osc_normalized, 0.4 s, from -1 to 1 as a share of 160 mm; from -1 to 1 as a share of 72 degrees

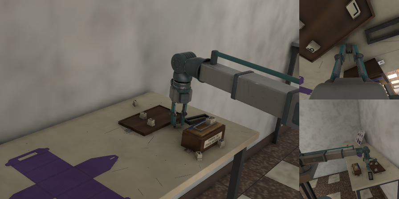R 791 -122 26, 0 0 -100, -56 -83 0, 19. Base. Camera 19 989 659, 59 -71 -38, -75 -66 8

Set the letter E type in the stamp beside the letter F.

[-0.143, 0.029, 0.273, 0.000, 0.000, 0.325, 0.73, 0.000, 0.000, 0.000]
